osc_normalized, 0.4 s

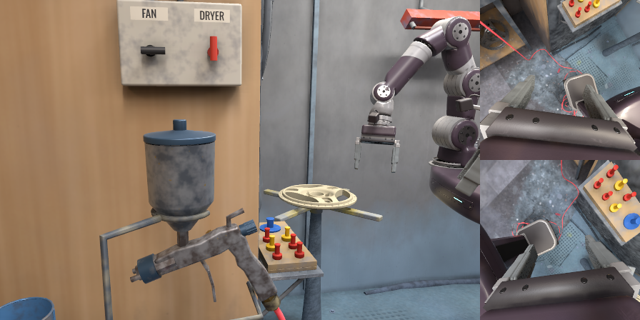R 334 -33 245, 10 28 -96, 97 -26 3, 94. L 244 317 289, 39 -20 -90, -44 -90 0, 94. Base. Camera 633 1087 473, 10 -98 -19, -100 -10 0

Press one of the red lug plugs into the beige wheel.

[-0.002, -0.001, -0.091, -0.001, -0.001, 0.005, -1.00, 0.003, -0.002, -0.092, 0.000, 0.000, 0.000, -1.00, 0.000, 0.000, 0.000]
